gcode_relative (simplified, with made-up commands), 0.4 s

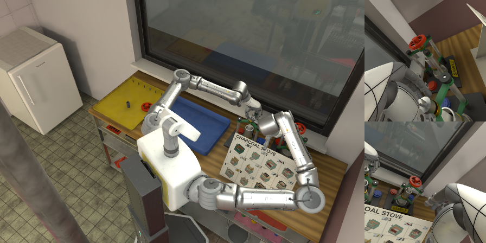R 533 -178 1255, 0 0 -100, 100 0 0, 104, tips 9 -10 133, 25 112 135, 6 113 135, -11 113 131. L 726 116 1052, -1 1 -100, -72 69 2, 30, tips 15 -28 134, 26 -75 135, 6 -74 134, -11 -44 64. Base. Camera -354 -675 2407, 39 55 -74, 82 -58 -1

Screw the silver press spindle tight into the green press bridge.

T1 G91 G1 X0.2 Y0.3 Z-0.1
T2 G91 G1 X-0.7 Y-0.3 Z0.7 A-0.2 B-0.4 C43.0 S32.0
T2 M100 (thumb) -0.2 1.3 0.0
T2 M100 (middle) 0.0 -1.1 0.0
T2 M100 (ring) 0.0 0.9 1.5
